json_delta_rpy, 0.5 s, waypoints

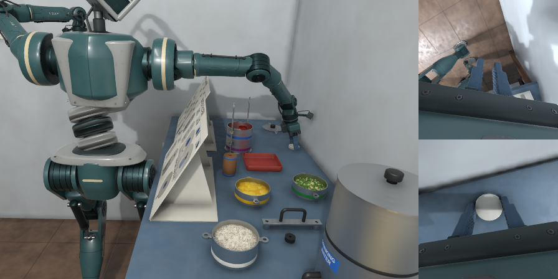R 221 -783 16, 1 -29 -96, -100 0 -1, 46. L 451 232 320, -1 0 -100, 80 -59 -1, 18. Base. Camera -994 -333 521, 93 -4 -38, -3 -100 5

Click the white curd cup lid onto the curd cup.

{"right": {"position": {"x": -7.6, "y": 27.9, "z": 28.9}, "grip": 0.31}, "base": {"forward": -0.2, "left": 0.1, "turn_left": 0.0}}
